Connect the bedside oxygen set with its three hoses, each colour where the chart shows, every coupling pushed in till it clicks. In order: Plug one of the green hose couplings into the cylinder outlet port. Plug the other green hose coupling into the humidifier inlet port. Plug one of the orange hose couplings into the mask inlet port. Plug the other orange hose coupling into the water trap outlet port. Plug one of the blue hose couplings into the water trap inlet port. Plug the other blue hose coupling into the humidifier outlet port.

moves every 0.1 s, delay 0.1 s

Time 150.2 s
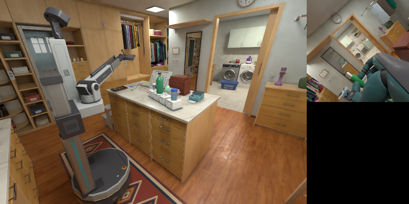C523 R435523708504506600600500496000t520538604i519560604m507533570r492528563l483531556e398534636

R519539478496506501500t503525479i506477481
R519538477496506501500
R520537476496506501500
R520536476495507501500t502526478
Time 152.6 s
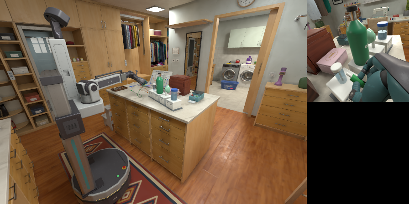C523 R479602637542572556575508434000t520538605i519559603m507533570r492528563l483531556e423570605

R513524472489503512500i505478483
R513525472489502511500
R512525473490501510500
R511525474491501508500
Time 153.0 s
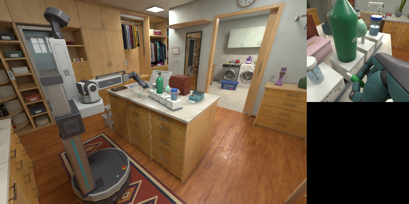C523 R483613624529586542571510430000t520538605i519559603m507533570r492528563l483531556e432572600

R511525476492500507500
R511526478492500506500
R510525479492500504500
R509524481492501502500
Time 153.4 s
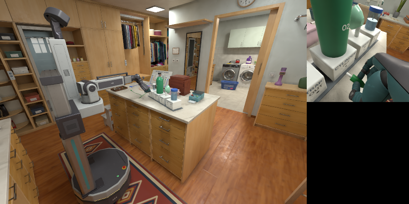C523 R487624613520593532570509429000t520538605i519559603m507533570r492528563l483531556e438579596

R509523483492501502500
R509521484492501501500t502524477i505480485
R508519486493502501500t501521481i504483489m500499499l501500499
R505514490495502501500t500517485i503487493r500500498
